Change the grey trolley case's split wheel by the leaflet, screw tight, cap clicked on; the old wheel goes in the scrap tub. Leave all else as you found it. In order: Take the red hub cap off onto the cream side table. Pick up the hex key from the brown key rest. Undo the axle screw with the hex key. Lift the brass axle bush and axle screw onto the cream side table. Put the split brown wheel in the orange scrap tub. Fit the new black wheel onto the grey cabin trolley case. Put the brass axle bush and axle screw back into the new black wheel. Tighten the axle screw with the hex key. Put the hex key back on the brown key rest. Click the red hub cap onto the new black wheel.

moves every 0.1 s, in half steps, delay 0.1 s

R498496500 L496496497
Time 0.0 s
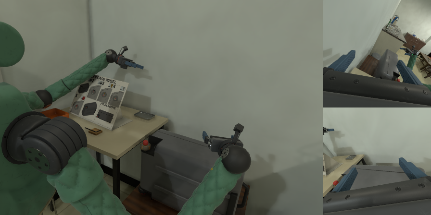C521 R566597437502515599600507497110e499695370 L467554572592522469473479406110e320606538

B499496500
B495486500
B490474500
R503500492 L505496493 B487462500
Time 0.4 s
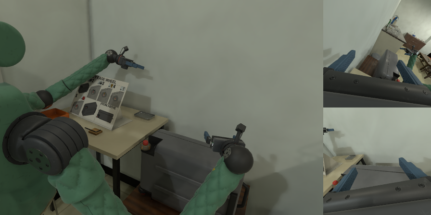C521 R570597434502515599600507497110e504695366 L471554568592522469473479406110e326606535

B485455500
B484454500
B484456500
B487464500
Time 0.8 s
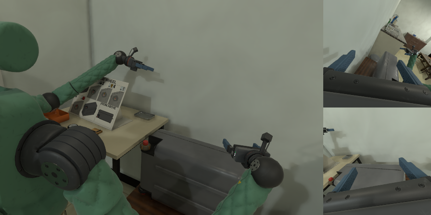C521 R587598422502515599600508497110e520695354 L489554556592523469473479406110e341606523

B491474500
B496487499
hold
hold
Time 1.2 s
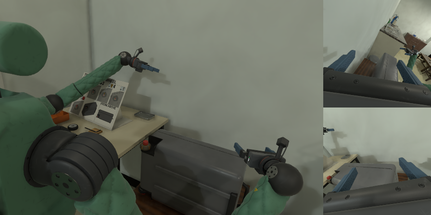C521 R592597418502515599600507497110e526695350 L494554552592522469473479406110e347607519

hold
hold
hold
hold
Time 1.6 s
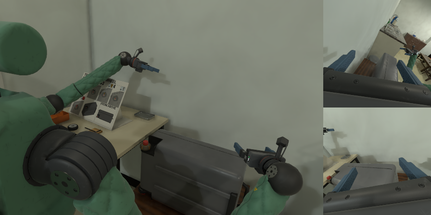C521 R593597417502515599600507497110e526695350 L494554552592522469473479406110e347606519

hold
hold
hold
R498498498
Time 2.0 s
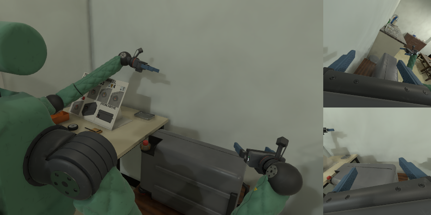C521 R592597418502515599600507497110e526695350 L494554552592522469473479406110e347606519

Re494498501 Le509500497
L498498498
Re488494500 Le507498497
Re486492500 Le507498497
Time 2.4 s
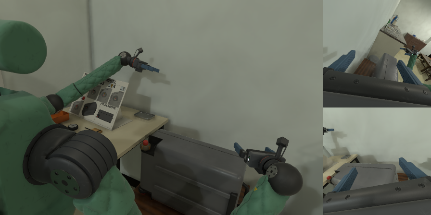C521 R592597418502515599600507497110e525694350 L494554552592522469473479406110e347606519

Re484490502 L496496497e507496497
Re484492502 Le507498497
Re482490499 Le507496497
Re480488499 Le507494495
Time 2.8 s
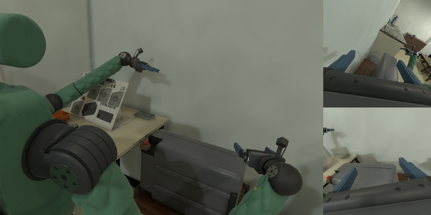C521 R592597418502515599600507497110e521692350 L494554552592522469473479406110e346605518

Re478486501 Le505492495
Re478484501 Le505492495
Re476484498 Le505492495
Re474482498 Le505490495
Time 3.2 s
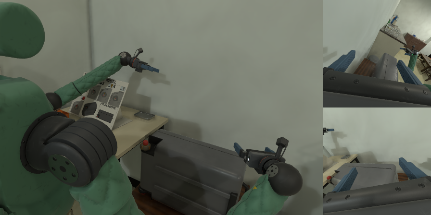C521 R592597418502515599600507497110e517689349 L494554552592522469473479406110e345602517

Re472480500 Le505488495
Re472478500 Le505488493
Re472476500 Le505488493
Re470474500 Le505488493
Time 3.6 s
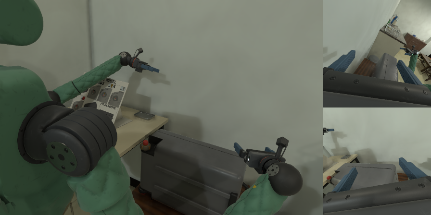C521 R592597417502515599600507497110e511684349 L494554552592522469473479406110e344600516

R498498500e470472500 Le505486493
Re470472500 Le503486490
Re470470500 Le503484490
Re470470500 Le505484491
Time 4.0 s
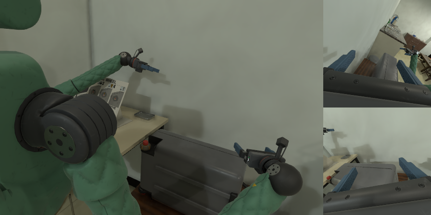C521 R592597418502515599600507497110e504678348 L494554552592522469473479406110e343596514

Re470468500 Le505484491
Re472468500 Le505484491
Re474466498 Le505482491
Re472466500 Le505482491
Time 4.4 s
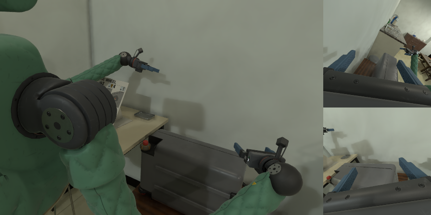C521 R592597418502515599600507497110e499673347 L494554552592522469473479406110e342593513

Re474466500 Le506482489
Re474466500 Le506482489
Re476464500 Le506482489
Re476464500 Le508482489
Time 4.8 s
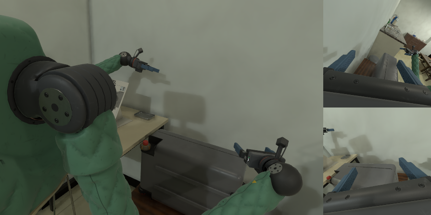C521 R592597418502515599600507497110e493666347 L494554552592522469473479406110e341589511

Re478464501 Le508480489
Re478464501 Le508480489
Re480464501 Le508480489
Re479462503 Le508480489
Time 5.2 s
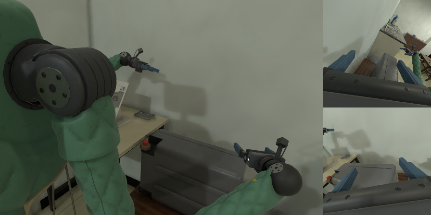C521 R592597418502515599600507497110e487658346 L494554552592522469473479406110e341585509

Re479462503 Le508480489
Re482462501 Le508478489
Re484462502 Le510478489
Re483462504 Le510478489
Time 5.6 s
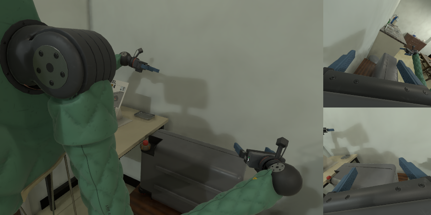C521 R592597418502515599600507497110e481648346 L494554552592522469473479406110e340579506

Re483460504 Le510478489
Re483460504 Le510478489
Re485460504 Le512478490
R498496498e488460502 Le512478490
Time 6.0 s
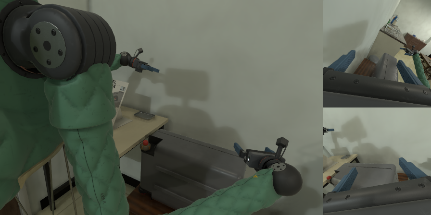C521 R592597418502515599600507497110e477640346 L494554552592522469473479406110e340575503

Re488460502 Le512478490
Re487460504 Le512476490
Re487460504 Le512476490
Re489460504 Le512476490
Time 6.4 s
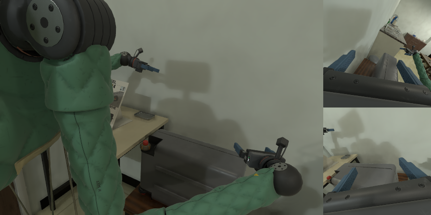C521 R592597418502515599600507497110e474631346 L494554552592522469473479406110e340570501

Re491460505 Le512474490
Re491458505 Le514474490
Re493464505 Le514478490
Re495470505 Le513482492
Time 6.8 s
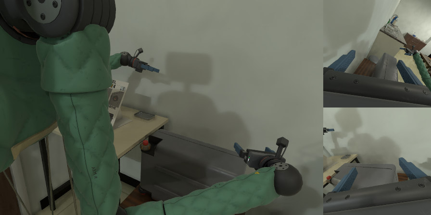C521 R592597418502515599600507497110e472625346 L494554552592522469473479406110e340566499

Re497474504 Le513482494
Re499476504 Le513482496
Re499478504 Le513484496
Re499480506 Le513486496
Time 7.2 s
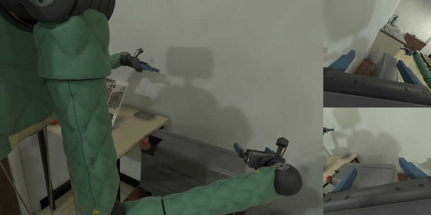C521 R592598418502515599600507497110e470618346 L494554552592522469473479406110e341562497

Re499480506 Le513486496
R496494499
Re501488504 Le514492498
L498494500
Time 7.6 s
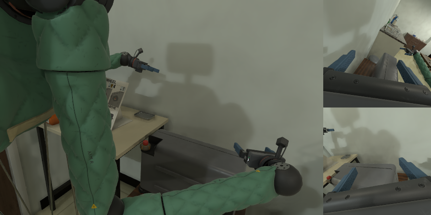C521 R592597418502515599600507497110e469615346 L494554552592522469473479406110e341560496

R498494498e503488505 Le514490498
R498496498e503492505
L496494497
hold
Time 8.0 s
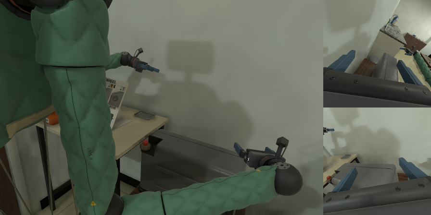C521 R592597418502515599600507497110e469613346 L494554552592522469473479406110e341559496

hold
hold
R510502518492502483460 L488472486498508502460
R525510538483504465460 L479448466492518501460
R542516559474506444460e530496519 L472442429479522489460
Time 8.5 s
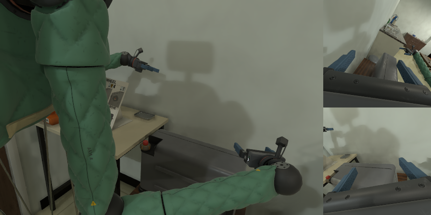C521 R594598420505518598600499496100e470613346 L492550550591522465470477407091e340557497

R556516571466508428460e535496525 L466456400474522474460
R565508578463510424476e538496528 L443456407497522453468
R569498579463512422500e538494530 L415450431528520435500
R571486577463512420500e537494536 L395458448553516429500
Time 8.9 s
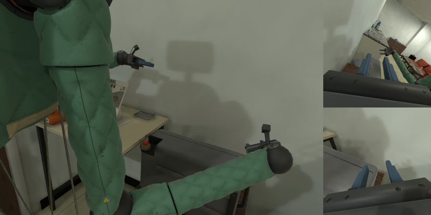C521 R607602436524535591587450497046e477612351 L483540533586499450450482415030e335571485

R570474575463514422500e534494542 L385472455567510429500
R567456577467518420500e529492551 L382492450577504431500
R559442576473518421500e520492558 L387508445579500433500
R545426578481518424500 L398524436582496437500
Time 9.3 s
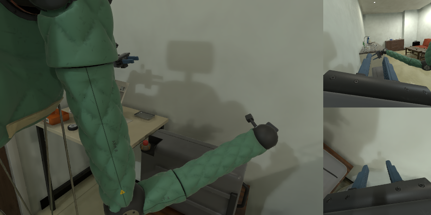C521 R622596452553534578545411508046e483611359 L460537522579486440453549426030e327584471

R531412579489518426500 L409536432584490440500
R508400584499516427500e499494561 L422548430587484446500
R483394586511510429500e493494558 L431556431588476452500
R451396582524502437500e518496503 L446558439584472464500
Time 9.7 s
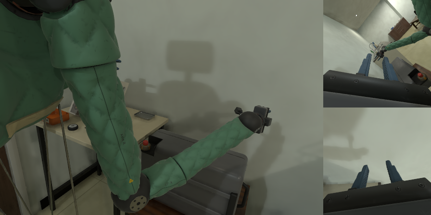C521 R627578470572504569495401512046e483610369 L442545509580491440489595470030e317595451

R428402574533496444500 L457558449581468474500
R413428554538486459500 L469548465569466486500
R398448543543476470500 L475546478563464495500
R387470528549464485500e637448379 L477544492556462504500
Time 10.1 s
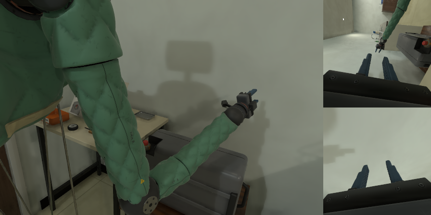C521 R612560484563463568460409488046e501606349 L434557500591505460505597525030e305601432

R370484515555450498500e627440398 L473546508549456513500
R368502492556440515500 L466550523533452523500
R375516467558434531500 L462556537513448532500e462500456
R399528446554434546500 L466564541484450536500e488504472
